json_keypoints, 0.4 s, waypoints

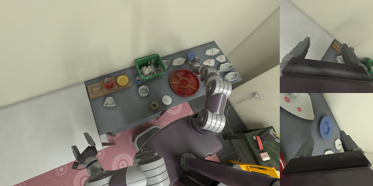R 502 -657 69, 58 -61 -53, 35 -40 85, 78. L 342 446 273, 95 13 -28, 22 -92 33, 94. Base. Camera 170 193 1092, 28 -22 -93, -53 -85 4
{"right": {"points": [432.3, -583.0, 132.9, 485.0, -637.0, 27.4, 519.4, -676.5, 110.8]}, "left": {"points": [227.7, 430.3, 305.7, 354.6, 393.6, 291.4, 329.4, 498.3, 254.0]}, "base": [0.0, 0.0, 0.000]}

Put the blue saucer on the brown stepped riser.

{"right": {"points": [430.3, -591.5, 126.3, 481.3, -647.7, 21.1, 516.0, -686.3, 104.7]}, "left": {"points": [227.7, 430.4, 305.6, 354.6, 393.8, 291.3, 329.4, 498.5, 253.8]}}
